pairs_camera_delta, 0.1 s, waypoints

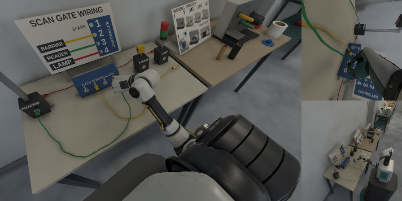R -157 -73 682, -28 -18 94, -94 26 -22, 2, tips 15 34 124, 16 58 125, 7 45 63, -11 42 56, -22 42 51. Base. Head -40 52. Camera 612, 3 -59 -81

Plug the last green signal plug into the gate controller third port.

position x=-35 y=-1 z=+1 rotation rx=+0.0 ry=-5.2 rz=-7.2 grip=-2 thumb thumb_x=+3 thumb_y=+25 thumb_z=-10 index index_x=+5 index_y=-25 index_z=-12 middle middle_x=+0 middle_y=-1 middle_z=+0 ring ring_x=+1 ring_y=+0 ring_z=-1 little little_x=+1 little_y=-1 little_z=+0 | base forward=+0 left=+0 turn_left=+0.0 | head pan=+0.8 tilt=+0.1
